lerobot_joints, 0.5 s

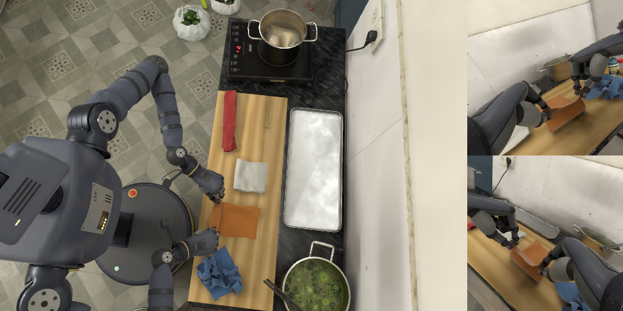R joints 66 37 -109 129 -5 -64 110, 412 4 848, 18 39 -90, 93 24 28, 0, tips 15 38 126, 17 51 126, 7 45 62, -10 43 56, -22 42 51. L joints 26 62 -71 133 -19 -40 93, 414 104 852, 32 -43 -85, -87 22 -44, 0, tips 15 -38 126, 16 -52 126, 7 -45 63, -10 -43 56, -22 -42 51. Torso joints 681. Base. Camera 484 -89 2007, -2 31 -95, 99 11 1
{"right_j1.pos": 65.9, "right_j2.pos": 37.3, "right_j3.pos": -108.7, "right_j4.pos": 129.4, "right_j5.pos": -5.0, "right_j6.pos": -63.8, "right_j7.pos": 109.7, "right_grip.pos": 0, "right_thumb_x.pos": 14.6, "right_thumb_y.pos": 38.2, "right_thumb_z.pos": 125.6, "right_index_x.pos": 17.4, "right_index_y.pos": 51.1, "right_index_z.pos": 125.6, "right_middle_x.pos": 6.6, "right_middle_y.pos": 45.2, "right_middle_z.pos": 62.5, "right_ring_x.pos": -10.0, "right_ring_y.pos": 43.4, "right_ring_z.pos": 55.6, "right_little_x.pos": -21.9, "right_little_y.pos": 41.9, "right_little_z.pos": 51.2, "left_j1.pos": 26.3, "left_j2.pos": 61.5, "left_j3.pos": -71.5, "left_j4.pos": 133.2, "left_j5.pos": -19.4, "left_j6.pos": -40.3, "left_j7.pos": 93.0, "left_grip.pos": 0, "left_thumb_x.pos": 14.6, "left_thumb_y.pos": -37.6, "left_thumb_z.pos": 125.7, "left_index_x.pos": 16.4, "left_index_y.pos": -52.3, "left_index_z.pos": 125.8, "left_middle_x.pos": 6.6, "left_middle_y.pos": -44.9, "left_middle_z.pos": 62.5, "left_ring_x.pos": -10.0, "left_ring_y.pos": -42.8, "left_ring_z.pos": 56.0, "left_little_x.pos": -21.7, "left_little_y.pos": -41.5, "left_little_z.pos": 51.0, "t1.pos": 680.8, "forward.pos": 0.0, "left.pos": 0.0, "turn_left.pos": 0.0}

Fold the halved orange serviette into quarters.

{"right_j1.pos": 76.4, "right_j2.pos": 35.7, "right_j3.pos": -107.1, "right_j4.pos": 121.7, "right_j5.pos": 22.8, "right_j6.pos": -54.2, "right_j7.pos": 105.9, "right_grip.pos": 0, "right_thumb_x.pos": 16.2, "right_thumb_y.pos": 52.5, "right_thumb_z.pos": 121.1, "right_index_x.pos": 18.8, "right_index_y.pos": 39.4, "right_index_z.pos": 121.6, "right_middle_x.pos": 6.6, "right_middle_y.pos": 45.2, "right_middle_z.pos": 62.4, "right_ring_x.pos": -10.1, "right_ring_y.pos": 43.7, "right_ring_z.pos": 55.4, "right_little_x.pos": -21.5, "right_little_y.pos": 41.9, "right_little_z.pos": 51.2, "left_j1.pos": 39.2, "left_j2.pos": 59.0, "left_j3.pos": -74.0, "left_j4.pos": 129.2, "left_j5.pos": 4.5, "left_j6.pos": -42.8, "left_j7.pos": 85.4, "left_grip.pos": 0, "left_thumb_x.pos": 15.8, "left_thumb_y.pos": -51.2, "left_thumb_z.pos": 121.6, "left_index_x.pos": 19.0, "left_index_y.pos": -39.4, "left_index_z.pos": 121.2, "left_middle_x.pos": 6.6, "left_middle_y.pos": -44.7, "left_middle_z.pos": 63.1, "left_ring_x.pos": -10.2, "left_ring_y.pos": -43.0, "left_ring_z.pos": 55.8, "left_little_x.pos": -21.2, "left_little_y.pos": -41.0, "left_little_z.pos": 51.6, "t1.pos": 681.1, "forward.pos": 0.0, "left.pos": 0.0, "turn_left.pos": 0.0}
